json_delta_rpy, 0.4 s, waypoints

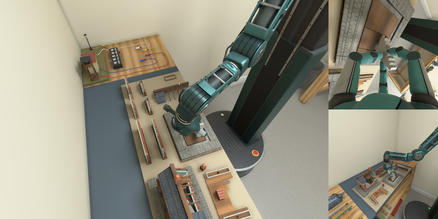R 454 117 91, -48 -8 -87, -87 19 46, 21, tips 0 -10 146, 21 12 152, -20 11 152. Base. Camera 707 403 705, -24 -55 -80, -90 44 -4

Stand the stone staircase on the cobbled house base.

{"arm": {"position": {"x": 1.1, "y": -0.5, "z": -2.3}, "rotation": {"roll": -0.3, "pitch": 0.9, "yaw": 0.3}, "grip": 0.04, "thumb": {"thumb_x": 0.0, "thumb_y": -0.6, "thumb_z": 0.3}, "index": {"index_x": -18.8, "index_y": -10.9, "index_z": -9.8}, "middle": {"middle_x": 18.0, "middle_y": -11.0, "middle_z": -10.0}}, "base": {"forward": -0.1, "left": 0.0, "turn_left": 0.0}}
